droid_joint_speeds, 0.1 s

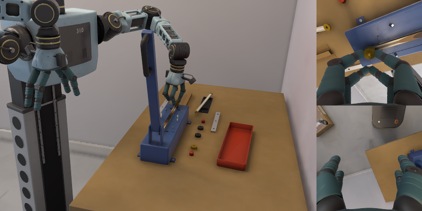R joints -3 120 24 132 -55 84 137, 329 -261 304, 0 0 -100, 0 100 0, 112, tips 19 -66 131, 19 66 131, -19 66 131, -19 -66 131. L joints 34 94 -51 127 -95 78 -56, 322 368 99, -9 1 -100, -1 -100 -1, 18, tips 18 17 130, 19 -17 131, -19 -6 126, -19 6 126. Torso joints 708. Base. Camera 1035 -813 640, -51 77 -38, 82 57 3

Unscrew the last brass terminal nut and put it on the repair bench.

[0.00, 0.00, 0.00, 0.00, 0.00, 0.00, 0.00, 0.00, 0.000, 0.000, 0.000, 0.000, 0.000, 0.000, 0.000, 0.000, 0.000, 0.000, 0.000, 0.000, -0.03, 0.05, 0.01, 0.02, 0.11, -0.23, 2.05, 0.98, 0.000, 0.000, 0.000, 0.000, 0.000, 0.000, 0.000, 0.000, 0.000, 0.000, 0.000, 0.000, 0.000, 0.000, 0.000, 0.00]
